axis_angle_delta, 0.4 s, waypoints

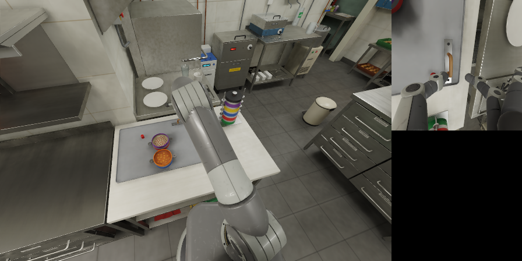R 784 248 967, 32 8 -94, 91 24 33, 38, tips 0 -32 176, 30 125 157, 0 29 178, -30 124 157. Base. Camera 17 157 1688, 64 -1 -77, -1 -100 0

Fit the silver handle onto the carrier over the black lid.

position: 0.0 0.0 -1.4; rotation: 0.82 -0.56 -0.14 0.4; gripper: 3.8; thumb: 0.0 0.0 0.0; index: 0.0 -0.1 0.1; middle: 0.0 -0.1 0.0; ring: 0.0 0.0 0.0
base: 0.0 0.0 0.0
